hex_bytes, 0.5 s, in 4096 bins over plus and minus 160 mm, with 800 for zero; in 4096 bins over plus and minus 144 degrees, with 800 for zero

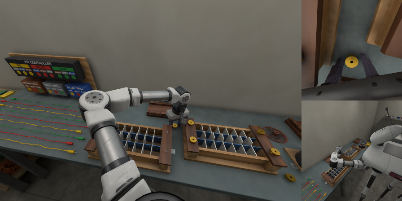R 142 536 430, 0 100 0, -96 -1 -30, 44. Base. Camera 1410, 0 63 78, 100 0 0

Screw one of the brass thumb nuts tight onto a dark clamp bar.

8008008007FF801803F6D800800800
